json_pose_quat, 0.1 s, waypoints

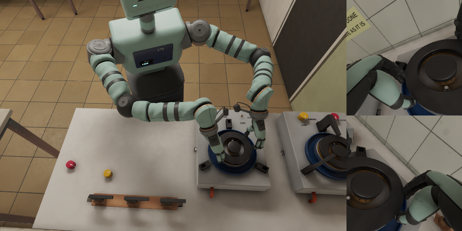R 640 132 928, 1 24 -97, 99 -10 -1, 34, tips 5 19 103, 14 69 105, 3 61 105. L 637 262 928, 1 -22 -97, -99 -13 2, 35, tips 7 -16 104, 14 -66 106, 3 -63 105. Base. Camera 867 -96 1673, -51 12 -85, 29 96 -4
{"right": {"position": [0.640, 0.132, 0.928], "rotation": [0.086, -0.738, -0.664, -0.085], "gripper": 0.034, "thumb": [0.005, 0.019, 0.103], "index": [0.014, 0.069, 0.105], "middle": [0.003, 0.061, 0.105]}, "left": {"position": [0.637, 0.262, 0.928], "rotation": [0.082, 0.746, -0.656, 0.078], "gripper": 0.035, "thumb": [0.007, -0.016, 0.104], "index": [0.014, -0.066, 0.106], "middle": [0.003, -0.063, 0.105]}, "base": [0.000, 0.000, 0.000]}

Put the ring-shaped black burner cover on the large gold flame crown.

{"right": {"position": [0.639, 0.128, 0.929], "rotation": [0.091, -0.734, -0.667, -0.086], "gripper": 0.039, "thumb": [0.012, 0.012, 0.104], "index": [0.017, 0.066, 0.105], "middle": [0.003, 0.066, 0.106]}, "left": {"position": [0.637, 0.264, 0.928], "rotation": [0.086, 0.741, -0.661, 0.080], "gripper": 0.040, "thumb": [0.012, -0.012, 0.105], "index": [0.016, -0.065, 0.106], "middle": [0.003, -0.067, 0.105]}, "base": [0.000, 0.000, 0.001]}
